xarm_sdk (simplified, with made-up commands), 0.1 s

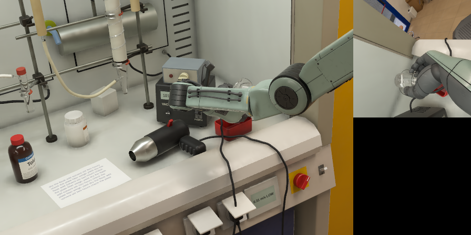R 516 468 115, 98 0 -21, -11 -84 -53, 45, tips 20 22 148, 27 86 150, 5 86 150, -16 80 145. Camera -995 192 901, 83 26 -48, 26 -96 -8
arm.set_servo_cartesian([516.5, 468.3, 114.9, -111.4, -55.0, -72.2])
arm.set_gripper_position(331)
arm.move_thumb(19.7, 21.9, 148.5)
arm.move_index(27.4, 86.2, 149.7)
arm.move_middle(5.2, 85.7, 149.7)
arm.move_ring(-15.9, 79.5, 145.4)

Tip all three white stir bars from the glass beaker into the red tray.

arm.set_servo_cartesian([520.3, 470.0, 116.3, -104.9, -61.1, -71.2])
arm.set_gripper_position(225)
arm.move_thumb(20.4, 33.1, 146.8)
arm.move_index(27.1, 78.8, 148.2)
arm.move_middle(5.3, 81.6, 148.8)
